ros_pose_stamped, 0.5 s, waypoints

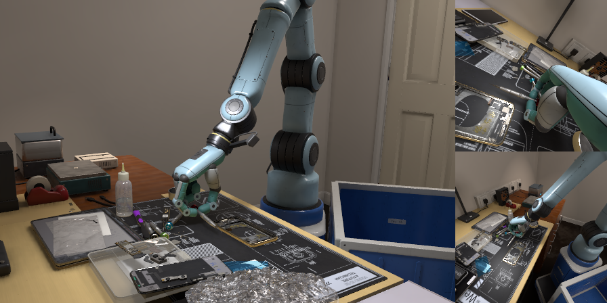R 438 431 13, -5 10 -99, 74 67 3, 0, tips 21 44 127, 22 65 129, 8 53 75, -12 51 67, -26 49 61. Camera 180 1314 361, 21 -96 -21, -98 -21 2
pose: {position: {x: 0.4384, y: 0.4308, z: 0.0128}, orientation: {x: -0.406, y: -0.912, z: -0.038, w: 0.043}}
gripper: {position: 0.0000}
thumb: {thumb_x: 0.0208, thumb_y: 0.0442, thumb_z: 0.1269}
index: {index_x: 0.0224, index_y: 0.0654, index_z: 0.1289}
middle: {middle_x: 0.0078, middle_y: 0.0532, middle_z: 0.0748}
ring: {ring_x: -0.0118, ring_y: 0.0507, ring_z: 0.0672}
little: {little_x: -0.0259, little_y: 0.0494, little_z: 0.0608}

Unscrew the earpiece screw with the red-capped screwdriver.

pose: {position: {x: 0.4384, y: 0.4311, z: 0.0226}, orientation: {x: -0.407, y: -0.911, z: -0.043, w: 0.048}}
thumb: {thumb_x: 0.0210, thumb_y: 0.0478, thumb_z: 0.1259}
index: {index_x: 0.0230, index_y: 0.0619, index_z: 0.1271}
middle: {middle_x: 0.0078, middle_y: 0.0522, middle_z: 0.0761}
ring: {ring_x: -0.0123, ring_y: 0.0492, ring_z: 0.0676}
little: {little_x: -0.0250, little_y: 0.0485, little_z: 0.0610}
